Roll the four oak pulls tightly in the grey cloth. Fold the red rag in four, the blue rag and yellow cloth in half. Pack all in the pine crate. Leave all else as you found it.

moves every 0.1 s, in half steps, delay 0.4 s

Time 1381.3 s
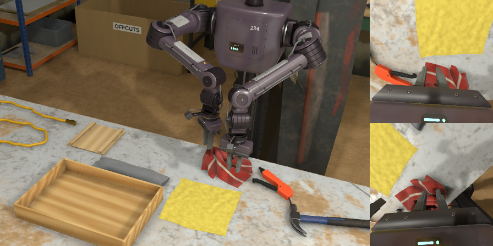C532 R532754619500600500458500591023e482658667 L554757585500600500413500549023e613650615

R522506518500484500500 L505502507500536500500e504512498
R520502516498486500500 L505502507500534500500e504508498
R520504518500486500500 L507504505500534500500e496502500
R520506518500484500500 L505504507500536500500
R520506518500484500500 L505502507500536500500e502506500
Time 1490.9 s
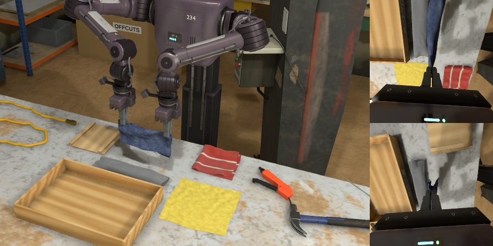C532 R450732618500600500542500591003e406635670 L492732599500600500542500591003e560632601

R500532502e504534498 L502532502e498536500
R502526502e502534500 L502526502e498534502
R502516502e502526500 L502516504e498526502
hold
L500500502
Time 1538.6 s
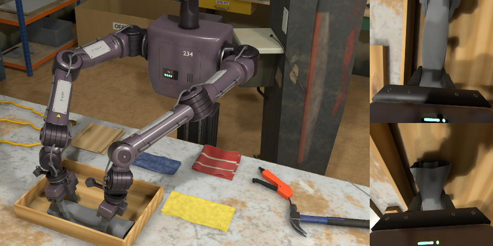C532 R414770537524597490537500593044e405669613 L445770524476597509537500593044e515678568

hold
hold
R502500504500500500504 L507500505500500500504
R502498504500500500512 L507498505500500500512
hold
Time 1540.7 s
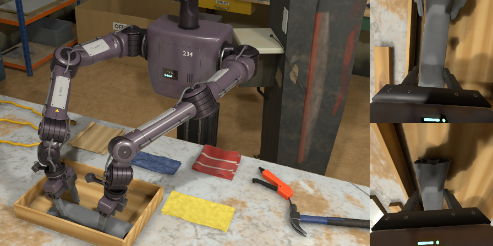C532 R414763537524597490537500593064e404666614 L446764524476596510537500593064e518674566

R518452532492500515500 L526452531483500496500
R510472521 L518470520492500497500
hold
hold
R502500498500500500500
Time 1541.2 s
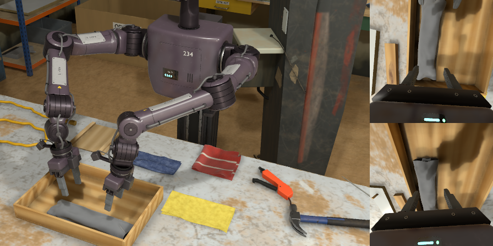C532 R416747545513598484537510592064e394655627 L452747530479598497536510593064e535659557

L502498504
hold
hold
hold
R502498502 L502498502
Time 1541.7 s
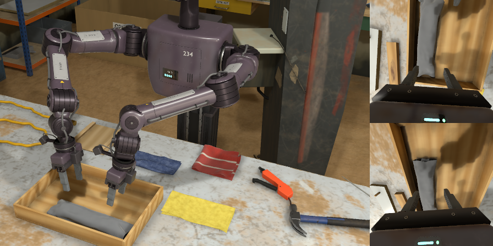C532 R416746545512598484537510592064e394654627 L453747531480598497537510593064e535658557

hold
hold
hold
R518500536502500502470e495496509 L522500534500500498470
R534502569506500503500e487492524 L542502566501500494500
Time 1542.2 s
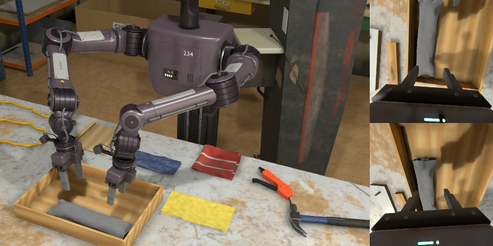C532 R416746546512598484537511592064e394654627 L453746531480598497537510593064e535658557

R540500582506500503500e485494528 L549502579503500494500
R540502582508500503500 L549502577503500494500
R537504580508500503500 L547504575503500492500
R537504578508500503500 L545504575503500492500
R537504578508500503500 L547504575505500493500
R539504578508500503500e492498517 L547504575505500493500
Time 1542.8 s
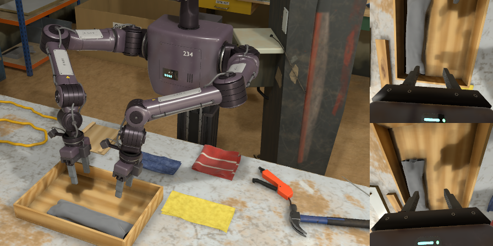C532 R423747560510599488537508593057e390653635 L461747544484599498537508593045e544657555

R539502580508500503500e494496515 L547504577503500494500e508482501
R539504580508500503500e495500513 L547506577503500492500e504478500
R537516574508500501500e496508504 L542514572505500491500e498500500
R534528569510500501500e500514496 L538528566507500491500e496518496
R534534567510500501500e505516487 L536534564507500493500
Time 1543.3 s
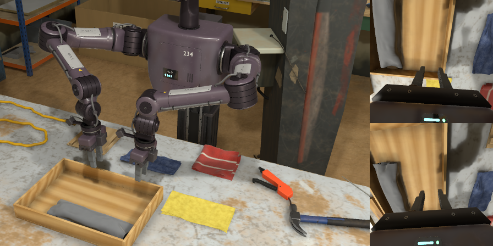C532 R431748579508600494537503593034e387653641 L471748563490599501537503593034e549658554

R536534566510500501500 L538534566507500493500
R536532566510500501500 L538532568507500493500
R536532568510500501500 L536532568507500491500
R536532568510498501500 L536534566507500491500
R531530563510498501500 L533530561507500493500
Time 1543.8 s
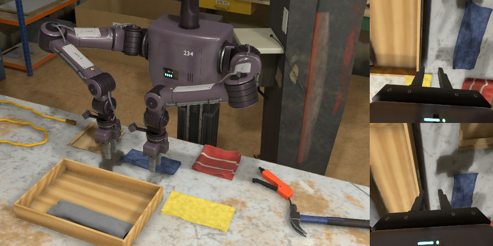C532 R442754601506600503537495593034e386656641 L483755584498600506537495593034e548659554

R518518538 L522518538
R510504513502500500500
hold
hold
R500500500 L502498502
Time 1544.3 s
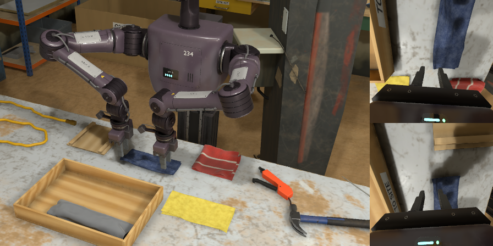C532 R450763618505599513536487592034e388662637 L492763601505599513536486592034e545667554

hold
R500516502496500502494e500500496 L500516502496502500494
R496546504491500505500 L500544504488502503500
R494558505489502505500 L501558506489500505500
R496550504 L500550504
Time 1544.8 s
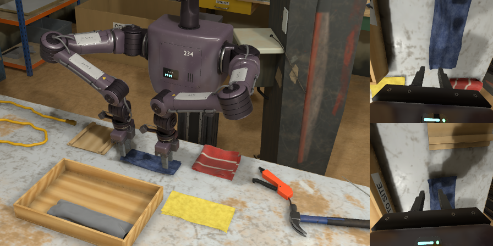C532 R450763618505599513536486592034e388662637 L493764601505599513536486592034e545667554

R500534500498500500500e498532504 L502534502
R502522502e497530508 L502522502
R502512502e499520506 L502512502
hold
L502500500
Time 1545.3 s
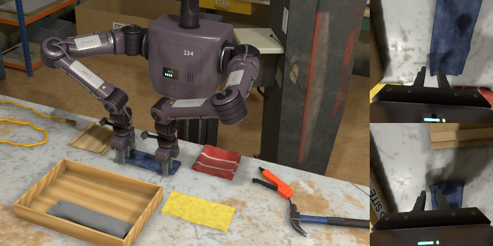C532 R449774619503600507537493592028e388668636 L492774602503600507537493593028e541673555

hold
hold
R502500502500500500496 L502500500498500500496
hold
hold
hold
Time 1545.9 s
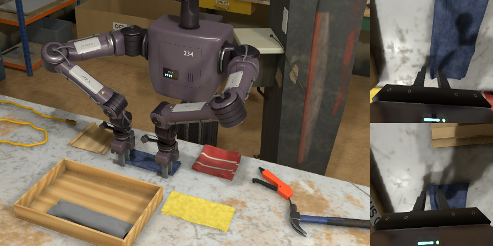C532 R449777619503600507537493593028e388672637 L492777602503600507537493593027e541675556

hold
hold
R502500500500500500496 L502500502500500500496
hold
R502500500498500500497
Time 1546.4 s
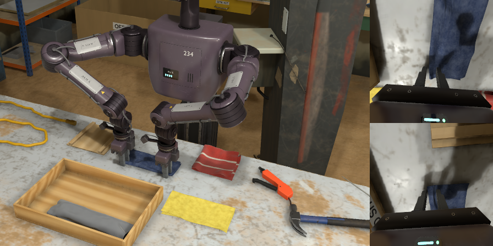C532 R449777619503600507537493593024e388672637 L492777602503600506537493593024e540675556

hold
hold
hold
R502500502500500502496 L502500502500500500496
hold
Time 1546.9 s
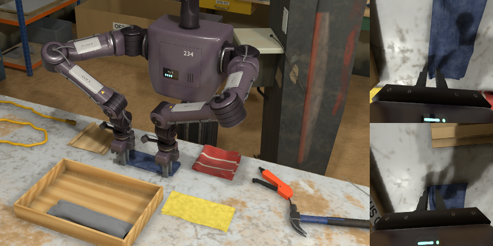C532 R449777619503600506537493593017e387672638 L492777602503600506537493593020e540675556

R502502500500500500497
hold
L502500500500500500496
hold
hold
hold
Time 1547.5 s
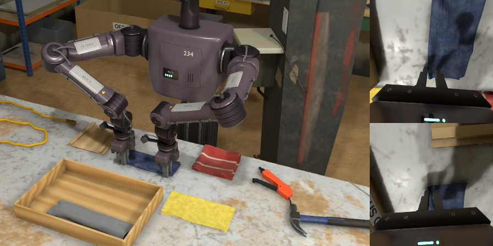C532 R449777619502600507537493593010e388672637 L492777602503600506537493593016e540675556

R502500502500500500497 L502500500500500502497
hold
L502502502500500500497
hold
R500502502500500500497
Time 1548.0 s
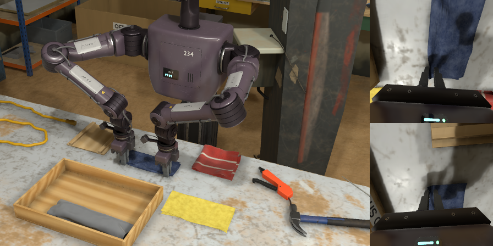C532 R449777619502600507537493593010e388672637 L492777602503600507537493593008e541675556

hold
hold
L504502500498500500497
hold
R502502500500500500506
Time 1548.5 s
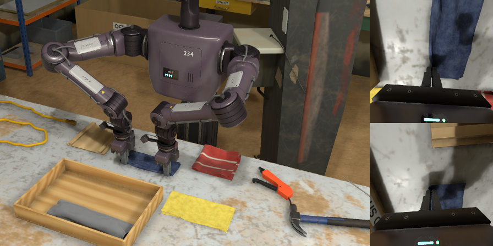C532 R449777619503600507537493593003e388672637 L492777602502600507537493593003e541675556

L502502502500500500506
hold
hold
hold
hold
hold
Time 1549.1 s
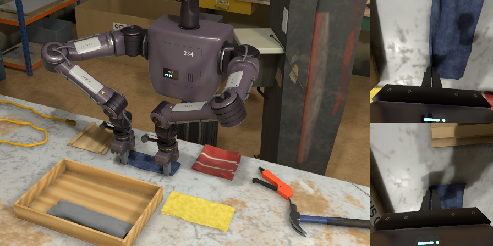C532 R449777619503600507537492593004e388672637 L492777602502600506537493593002e541675556

R500482500 L502484498
R500462496 L502464496
R498448486498500500500 L499446488
R496440480498500502500 L496438480
R493434477 L493436477498500500500
R493434475e498458504 L493436475e512448499
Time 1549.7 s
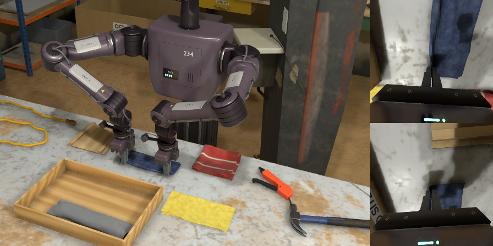C532 R449773618503600507537493593003e387670638 L492773601502600506537493593002e542672555

R493436477e501458506 L493436477e504430504
R493438475498500502500 L493436475498500500500e511430505
R490446463496500502500 L490446463e517450504
R486454449496500502500e509456495 L486456449496500500500e514464502
R483458444496500502500e513450490 L483460444496500502500e509454509
